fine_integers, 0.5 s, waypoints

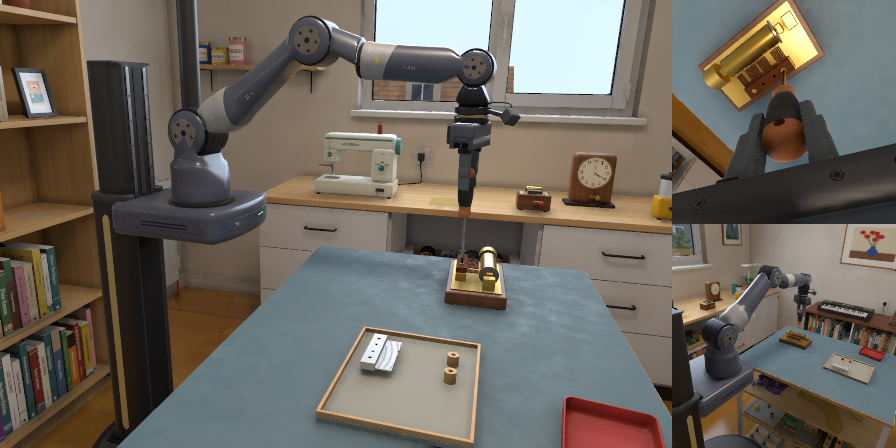R 701 -20 240, 1 1 -100, -25 -97 -1, 31. Base. Camera 779 -1085 422, -31 92 -26, 95 32 2
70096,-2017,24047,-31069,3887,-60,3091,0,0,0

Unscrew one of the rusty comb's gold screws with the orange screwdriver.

70131,-1949,24632,-30126,8608,-153,2144,-1,6,2
